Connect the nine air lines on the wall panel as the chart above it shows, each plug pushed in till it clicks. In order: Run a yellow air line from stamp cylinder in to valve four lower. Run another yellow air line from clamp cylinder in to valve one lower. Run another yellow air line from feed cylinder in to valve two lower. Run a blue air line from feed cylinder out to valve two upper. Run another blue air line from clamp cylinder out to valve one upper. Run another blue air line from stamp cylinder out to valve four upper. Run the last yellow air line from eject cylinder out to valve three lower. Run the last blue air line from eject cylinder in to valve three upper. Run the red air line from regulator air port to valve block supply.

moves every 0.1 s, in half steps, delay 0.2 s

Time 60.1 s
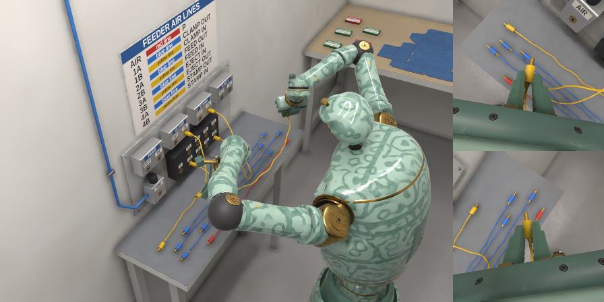C541 R548781625487588546596499529013e616724638 L472781519452588503508501600013e493723445

R415472433502472505500 L479466524501518507500
R414478430505474504500 L479472524503516508500
R414482430507474505500e420488463 L481474525503516510500
R415482428506474507500e423494460 L482474523503516510500
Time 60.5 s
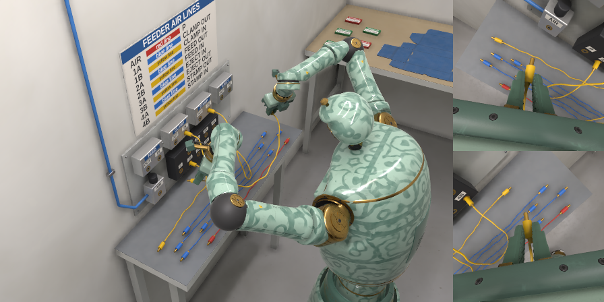C541 R531772613476588541586501550013e603718632 L467771524453588512523500597013e495720444

R415482428506476507500 L482474523503514508500
R415482428506476507500 L482474523503514508500
R412486429506474507500 L480474522504516510500
R413496434506474507500 L481476525504516510500
